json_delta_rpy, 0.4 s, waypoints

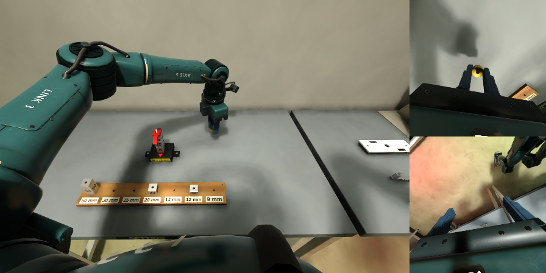R 133 -480 361, 0 0 -100, 0 100 0, 110. L 576 140 71, 1 -1 -100, -76 -65 0, 24. Base. Head 18 44. Camera 107 25 498, 68 22 -70, 30 -95 0

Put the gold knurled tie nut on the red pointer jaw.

{"right": {"position": {"x": 0.0, "y": -0.2, "z": -0.1}}, "left": {"position": {"x": -51.4, "y": 66.9, "z": 47.2}, "rotation": {"roll": -0.1, "pitch": 0.5, "yaw": 30.1}, "grip": 0.00}, "head": {"pan": -0.2, "tilt": 0.0}}
